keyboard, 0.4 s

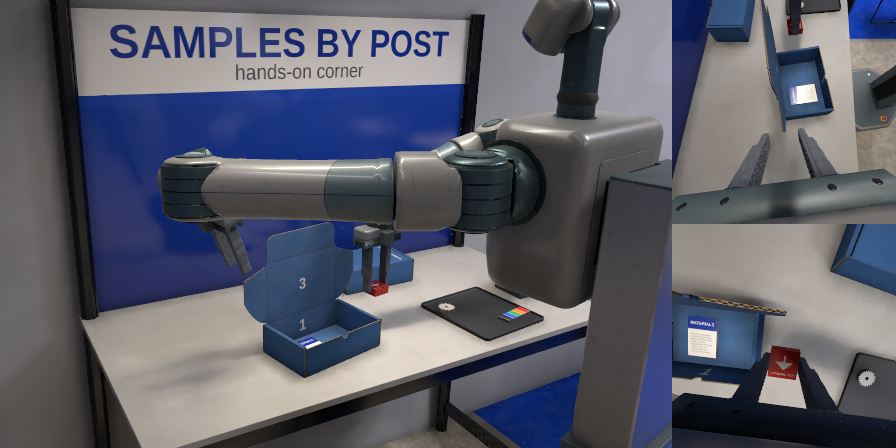R 121 663 1574, 0 100 0, 76 0 65, 48. L -210 539 1378, 27 93 27, 67 2 -74, 50. Base. Camera 1589, 1 30 95, 100 -3 0

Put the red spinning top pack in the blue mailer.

R> a66 f17 s47 x2 L> a1 s1
